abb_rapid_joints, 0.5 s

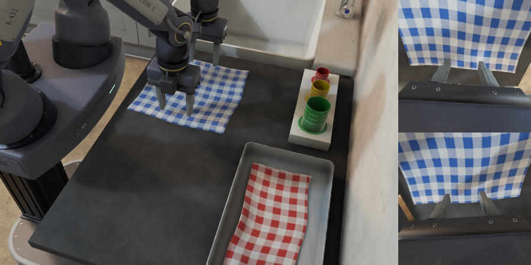R joints -37 48 1 107 -26 40 -28, 362 39 30, 0 0 -100, 100 -2 0, 59. L joints 15 25 10 123 -42 38 -62, 366 245 30, 0 0 -100, -100 2 0, 56. Torso joints 515. Base. Camera 630 -592 676, -21 65 -73, 95 31 0
T_ROB_R: MoveAbsJ [-37.0,47.7,1.4,107.5,-26.5,40.5,-28.2], vmax, fine, tool0;
T_ROB_R: g_MoveTo 58.8;
T_ROB_L: MoveAbsJ [14.6,25.2,10.4,123.3,-41.9,37.9,-61.6], vmax, fine, tool0;
T_ROB_L: g_MoveTo 56.4;
Set_torso [515.0];
Set_base [0.0,0.0,0.0];

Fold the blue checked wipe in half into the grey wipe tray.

T_ROB_R: MoveAbsJ [-36.7,50.6,0.5,107.5,-27.5,37.7,-27.7], vmax, fine, tool0;
T_ROB_R: g_MoveTo 48.8;
T_ROB_L: MoveAbsJ [14.0,28.5,8.4,123.4,-45.1,34.6,-59.0], vmax, fine, tool0;
T_ROB_L: g_MoveTo 46.4;
